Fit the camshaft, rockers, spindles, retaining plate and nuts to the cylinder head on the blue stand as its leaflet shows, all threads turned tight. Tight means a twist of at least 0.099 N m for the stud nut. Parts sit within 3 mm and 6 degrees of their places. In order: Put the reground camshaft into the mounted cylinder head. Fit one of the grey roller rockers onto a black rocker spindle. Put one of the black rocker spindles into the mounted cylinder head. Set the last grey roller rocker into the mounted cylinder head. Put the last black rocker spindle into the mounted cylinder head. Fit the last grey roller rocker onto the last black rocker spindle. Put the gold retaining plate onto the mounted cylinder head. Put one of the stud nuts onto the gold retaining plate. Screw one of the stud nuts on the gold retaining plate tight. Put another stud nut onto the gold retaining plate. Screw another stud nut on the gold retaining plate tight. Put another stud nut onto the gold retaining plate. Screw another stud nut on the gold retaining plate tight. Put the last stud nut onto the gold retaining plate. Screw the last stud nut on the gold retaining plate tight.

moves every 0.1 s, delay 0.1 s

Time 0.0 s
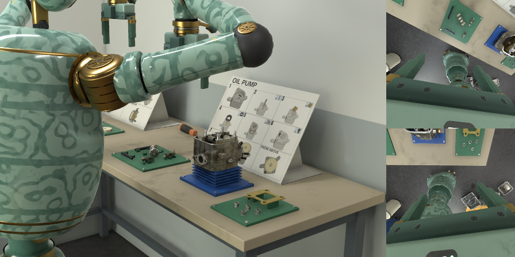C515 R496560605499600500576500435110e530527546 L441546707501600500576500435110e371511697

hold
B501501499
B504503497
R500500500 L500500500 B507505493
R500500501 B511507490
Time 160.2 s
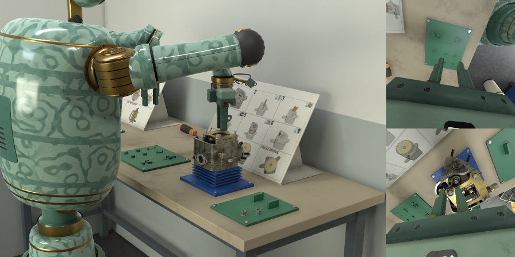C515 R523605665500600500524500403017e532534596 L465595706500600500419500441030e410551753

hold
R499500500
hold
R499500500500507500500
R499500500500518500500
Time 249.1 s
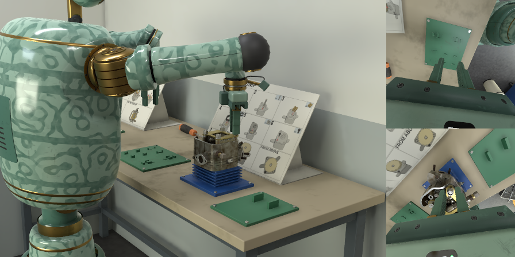C515 R532605653500600501523500403021e534535582 L465595706500600500419500441030e410551753

hold
R499499500500501500479
hold
hold
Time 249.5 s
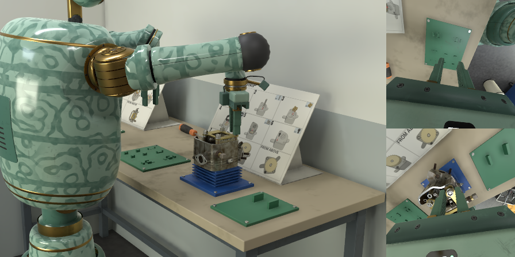C515 R532605653500600500524500403012e534535583 L465595706500600500419500441030e410551753

hold
R500500499500502500500
R500500499500512500500
R500500499500525500500
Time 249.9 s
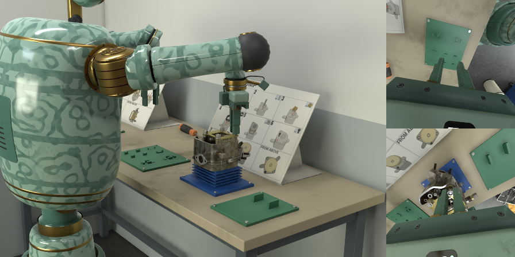C515 R531605653500600500520500402012e534535583 L465595707500600500419500441030e410551753

R500500499500538500500
R500500499501548501500
R500500499501552501500
R500500499500553500500
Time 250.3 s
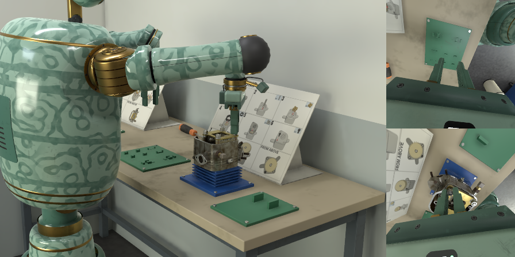C515 R532605653500600501460500409012e534538582 L465595707500600500419500441030e410551753

R500500499500552500500
R500500498501553500500
R500500498501553500500
R499500498500553501500
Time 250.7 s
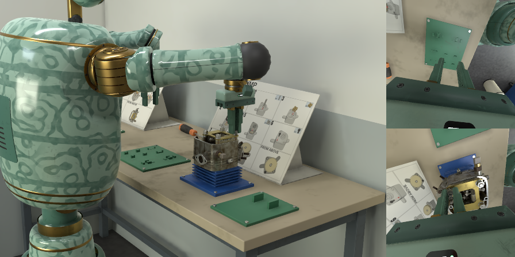C515 R532605653500600501406501465012e534542582 L465595707500600500419500441030e410551753

R499500498500553501500
R499500498500553501500
R499500498500553501500e500513499
R498500498500552501500
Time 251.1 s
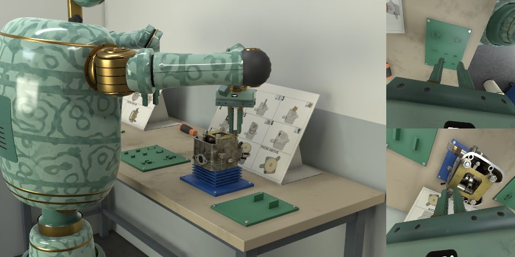C515 R532605653500600500415500552012e535546581 L465595707500600500419500441030e410551753

R498500498500553501500
R498500498500552501500
R498500498500552501500
R498500499500553501500
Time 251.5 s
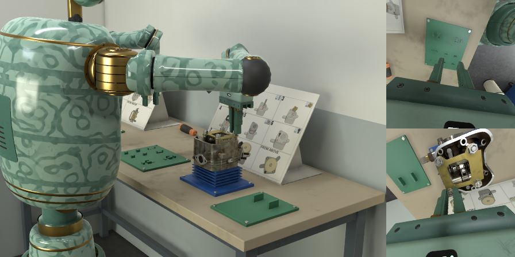C515 R532605653500600500468500595012e534551581 L465596707500600500419500441030e410551753

R498500499500553501500
R498500499501553501500
R498500499501553501500
R498500499500553501500
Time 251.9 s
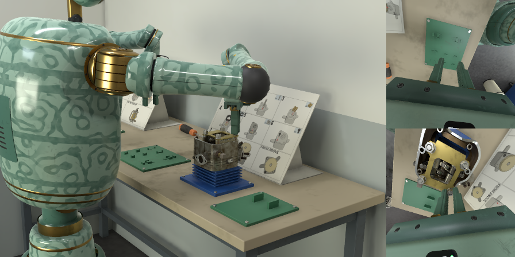C515 R532605653501600500547499588012e534556581 L465595706500600500419500441030e410551753

R498500499500553501500
R498500500501553501500
R498500500501553501500
R498500500501550501500
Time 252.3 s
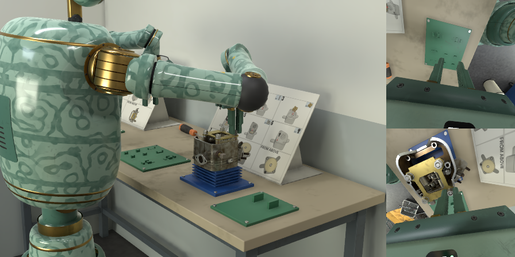C515 R532605653501600500596499527012e533561582 L465595706500600500419500441030e410551753

R498500500501540501500
R499500500500528501500
R499500500500514501500
R499500500500504500500
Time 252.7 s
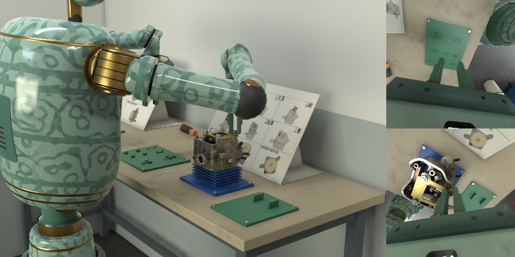C515 R532605653500600500597500474012e533564583 L465595706500600500419500441030e410551753

hold
hold
R499500500500500500510
R499500500500500500509
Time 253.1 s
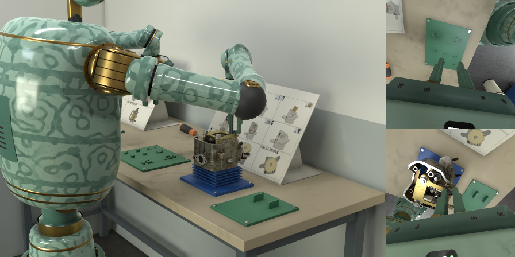C515 R532605653500600500596500473017e533564583 L465595706500600500419500441030e410551753

hold
hold
R500499500501497500500
R500499500500488500500
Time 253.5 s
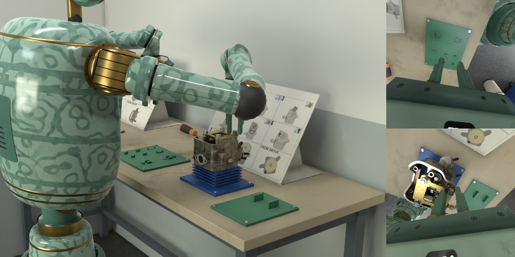C515 R532605653500600500597500475021e533564583 L465595706500600500419500441030e410551753

R499499499500476500500
R499499499500462500500
R500500500500452499500
R500499500500449499500
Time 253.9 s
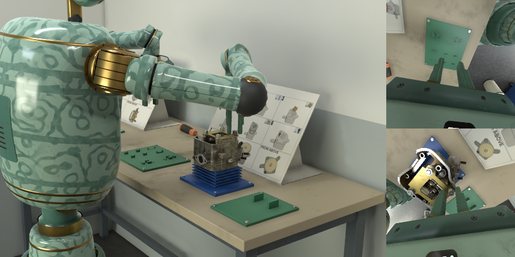C515 R532605653500600500593500537021e533560582 L465595706500600500419500441030e410551753

R500499500500448500500
R500499500500447500500
R500499500500447499500
R499499499500448499500
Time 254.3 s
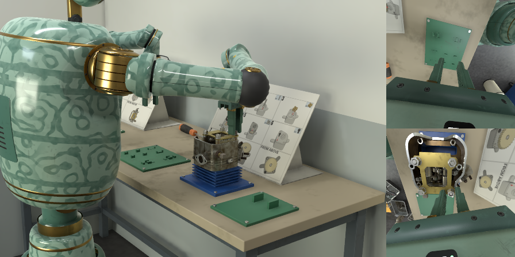C515 R532605653500600500546500589021e534555581 L465595706500600500419500441030e410551753

R499500499500448499500
R500500500500447499500
R500499500500447499500
R500499500500448500500
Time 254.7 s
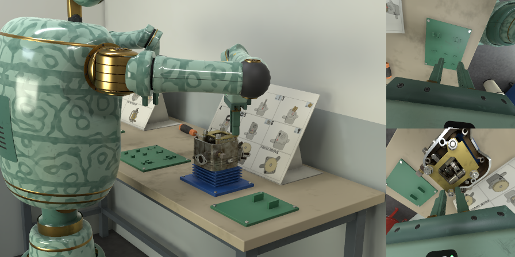C515 R532605653500600501468500595021e534550581 L465595706500600500419500441030e410551753

R500499500499448500500e500494501
R500499500499448499500
R499499499500447499500
R499499499500448500500
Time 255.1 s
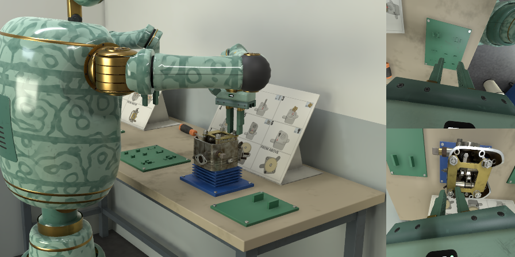C515 R532605653500600500410500543021e534546581 L465595706500600500419500441030e410551753

R500499500500448500500
R500500500500448500500
R500500500500447499500
R500499500500448499500
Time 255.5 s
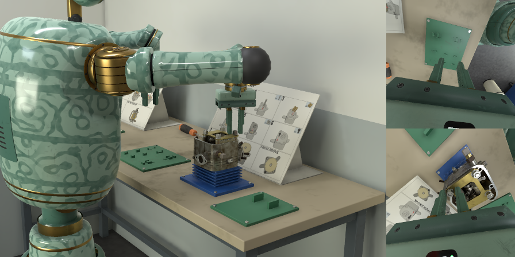C515 R532605653501600501411501455021e534542581 L465595706500600500419500441030e410551753

R499499499499447500500
R499499499499448500500
R500500500500447500500
R500499500500448500500
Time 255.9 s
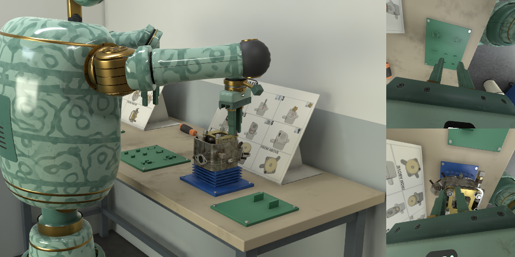C515 R532605653500600501461500408021e534538582 L465595706500600500419500441030e410551753

R499499500499451499500
R499500500499460499500
R500500500500472500500
R500499499500486500500
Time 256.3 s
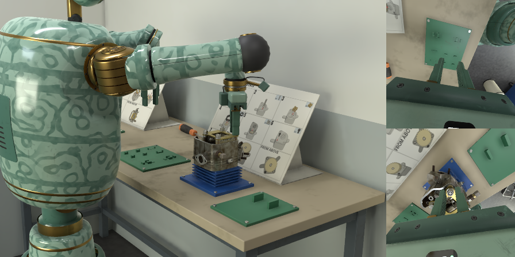C515 R532605653500600500523500403021e534536583 L465595706500600500419500441030e410551753

R500499499500496500500
hold
R499500500500500500479
hold
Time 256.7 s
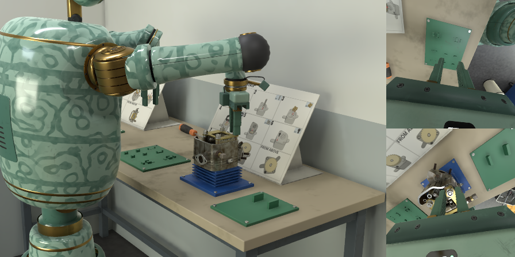C515 R532605653500600501525501403013e534536583 L465595706500600500419500441030e410551753

hold
hold
R500499499500503500500
R500499499500513500500
R500499499500525500500
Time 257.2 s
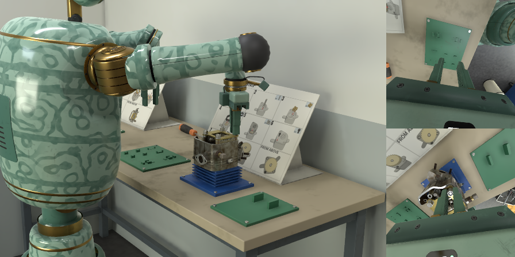C515 R532605653500600500521500402012e534536583 L465595707500600500419500441030e410551753

R500499499500538500500
R500499499501548500500
R500499499501552501500
R500499499501553501500
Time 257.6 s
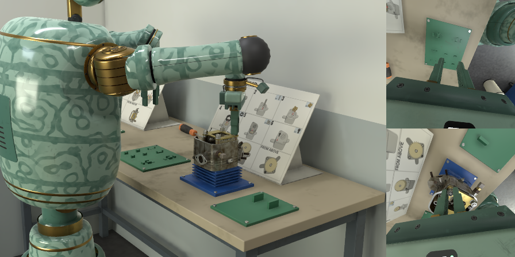C515 R532605653500600500461501408012e534539582 L465595707500600500419500441030e410550753

R499499499500553500500
R499500499500553500500
R499500498501553500500
R499500498501553500500
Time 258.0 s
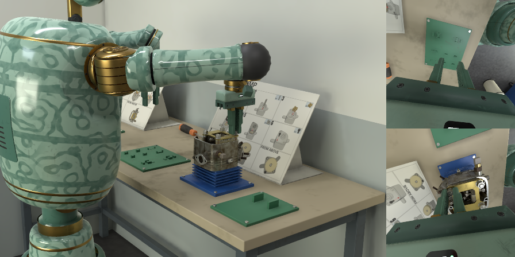C515 R532605653500600500406500465012e534542582 L465595707500600500419500441030e410550753

R499500498500553501500
R499500498500553501500
R499500498500553501500
R499500498500553501500
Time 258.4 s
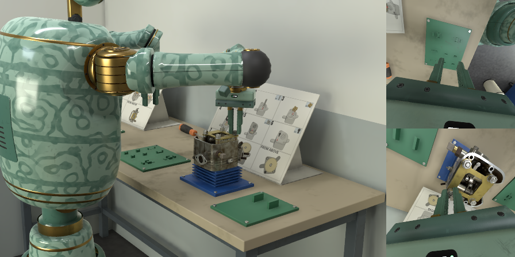C515 R532605653500600500410500543012e534546581 L465595707500600500419500441030e410551753

R498500498500553501500
R498500499500553501500
R498500499500552501500
R498500499501552501500
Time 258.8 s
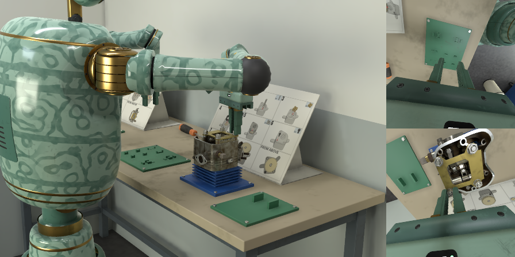C515 R532605653500600500469500595012e534551581 L465595706500600500419500441030e410551753

R498500499501553501500
R498500499500553501500
R498500499500553501500
R498500499500553501500
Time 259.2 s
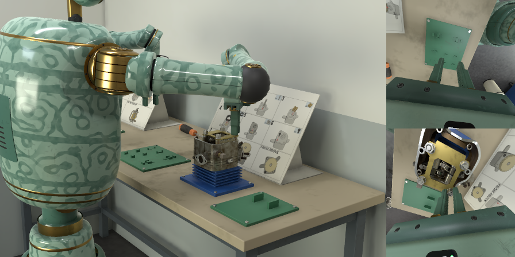C515 R532605653501600500547499588012e534555581 L465595706500600500419500441030e410551753

R498500499501554501500
R498500499501552501500
R498500500501552501500
R498500500500550501500
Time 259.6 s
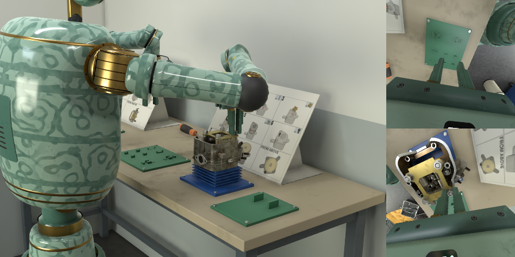C515 R532605653501600500596499527012e533561582 L465595707500600500419500441030e410551753

R498500500500541501500
R499500500501528501500
R499500499501515501500
hold
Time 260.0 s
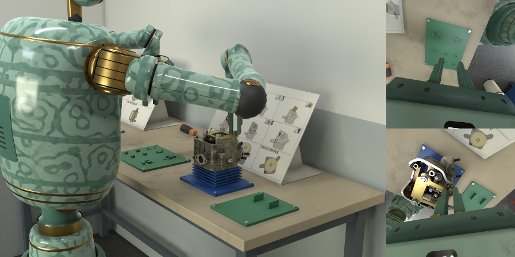C515 R532605653500600500597500474012e533564582 L465595706500600500419500441030e410551753

hold
R499500500500500500510
R499500500500500500509
hold
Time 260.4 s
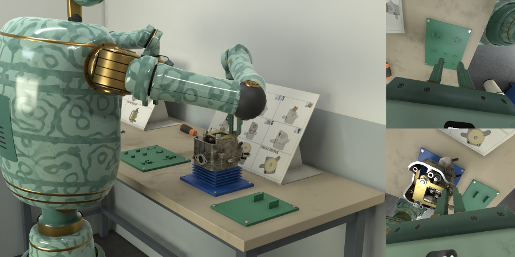C515 R532605653500600501596500472022e532564582 L465595706500600500419500441030e410551753

hold
R499499499500498500500
R499499499500488500500
R500499500500475500500
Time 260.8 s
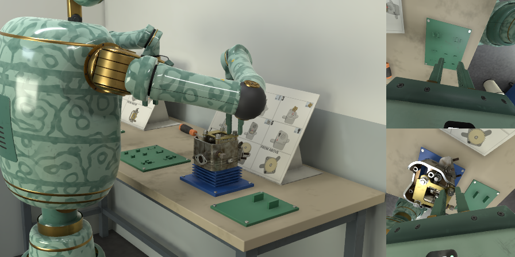C515 R531605653500600501597500476021e533564582 L465595706500600500419500441030e410551753

R500499500500462499500
R500500500500452499500
R500499500500448499500
R500499500499448499500
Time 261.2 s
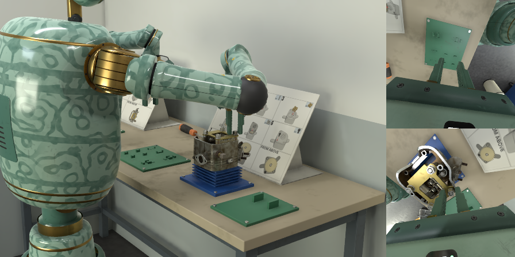C515 R532605653500600501593500537021e534559581 L465595706500600500419500441030e410551753

R499499499499448499500
R499499499500447500500
R500499500500448500500e501494499
R500499500500448499500
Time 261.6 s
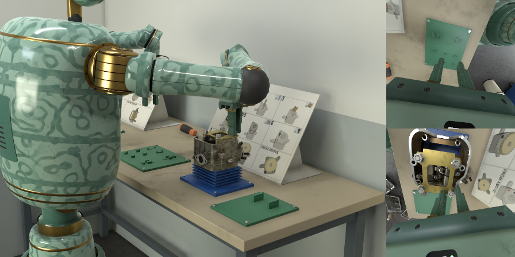C515 R532605653500600500529500596021e534554581 L465595706500600500419500441030e410551753

R500500500500447499500
R500499499500448500500
R499499499499448500500
R500500500500448499500
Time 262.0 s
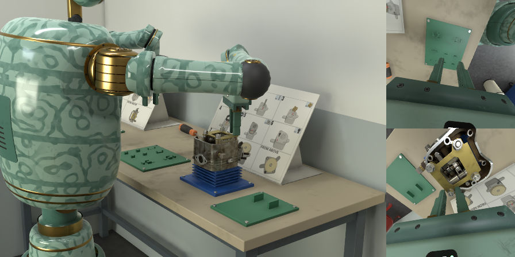C515 R532605653500600500459500591021e535549581 L465595706501600500419500441030e410551753

R500500500500448499500
R499499499500447499500
R499499500500448500500
R500499500499447500500
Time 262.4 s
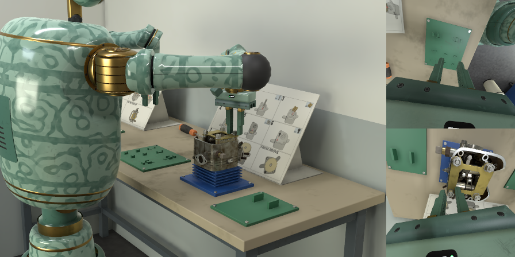C515 R532605653500600501406500534021e535545581 L465595706500600500419500441030e410551753

R500499500499448499500
R500500500500448500500
R500499500500448500500
R500499499500448500500
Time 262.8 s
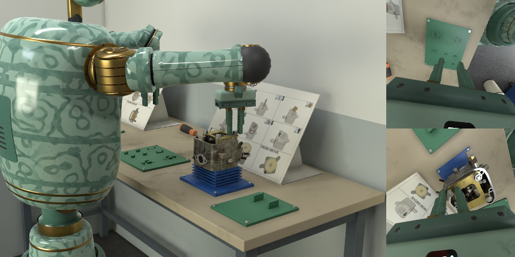C515 R532605653500600500415500447021e534541582 L465595706500600500419500441030e410551753

R499499499500447500500
R499499500500447499500
R499500500499448499500
R500500500499451499500
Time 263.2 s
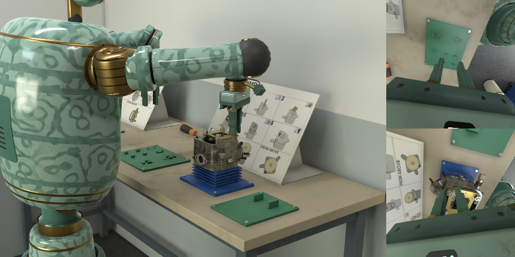C515 R532605653500600501470501405021e534537582 L465595706500600500419500441030e410551753

R500499500500460500500
R500499499500472500500
R500499499500486500500
R499500500500496500500
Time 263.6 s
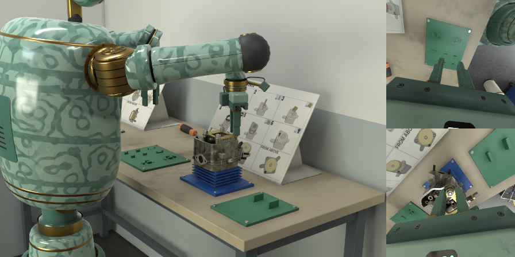C515 R532605653500600501523501403021e534536582 L465595706500600500419500441030e410551753

hold
R499500500499500500479
hold
hold
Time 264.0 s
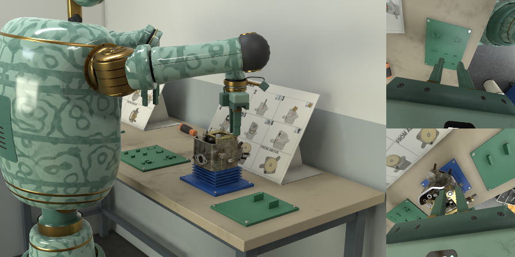C515 R532605653500600500524500403012e534535583 L465595706500600500419500441030e410551753

hold
R500499499500503500500
R500499499501513500500
R500499499501525500500
